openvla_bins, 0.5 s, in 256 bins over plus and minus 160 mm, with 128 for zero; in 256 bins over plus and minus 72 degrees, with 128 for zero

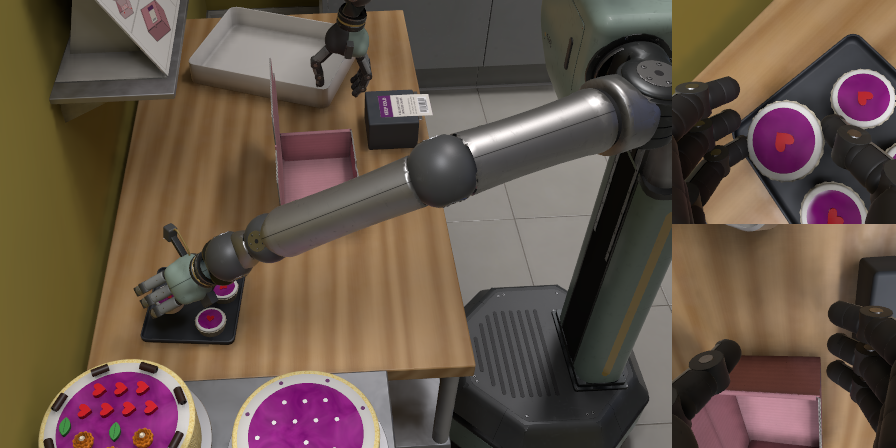R 5 -310 1727, -17 68 71, 99 8 15, 59, tips 0 -39 145, 23 37 146, 0 37 147, -23 38 146. L -298 120 1397, -58 30 76, 67 -35 65, 54, tips 0 34 146, 23 -37 147, 0 -37 146, -23 -29 148. Base. Camera 1992, -2 -69 -73

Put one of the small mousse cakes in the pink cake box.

128 128 128 128 128 128 121 128 128 128 128 128 128 128 128 128 128 128 128 128 127 127 128 128 128 105 128 128 128 128 128 128 128 128 128 128 128 128 128 128 128
